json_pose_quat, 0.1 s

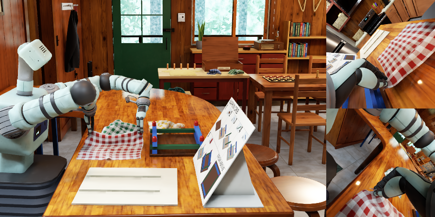R 310 106 1067, 0 0 -100, 0 100 0, 0, tips 10 31 106, 17 39 104, 5 42 106. L 540 105 1066, 1 0 -100, -4 100 0, 0, tips 12 -33 105, 19 -41 105, 5 -41 105. Base. Camera 695 -1695 1626, -3 97 -24, 100 3 0
{"right": {"position": [0.310, 0.106, 1.067], "rotation": [0.001, 0.000, 1.000, -0.001], "gripper": 0.000, "thumb": [0.010, 0.031, 0.106], "index": [0.017, 0.039, 0.104], "middle": [0.005, 0.042, 0.106]}, "left": {"position": [0.540, 0.105, 1.066], "rotation": [0.003, -0.018, 1.000, -0.001], "gripper": 0.000, "thumb": [0.012, -0.033, 0.105], "index": [0.019, -0.041, 0.105], "middle": [0.005, -0.041, 0.105]}, "base": [0.000, 0.000, 0.000]}

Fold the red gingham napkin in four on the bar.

{"right": {"position": [0.310, 0.122, 1.052], "rotation": [-0.001, 0.000, 1.000, 0.000], "thumb": [0.016, 0.065, 0.089], "index": [0.015, 0.023, 0.096], "middle": [0.004, 0.031, 0.100]}, "left": {"position": [0.540, 0.120, 1.050], "rotation": [0.003, -0.017, 1.000, 0.000], "thumb": [0.016, -0.064, 0.089], "index": [0.015, -0.022, 0.095], "middle": [0.004, -0.031, 0.100]}}
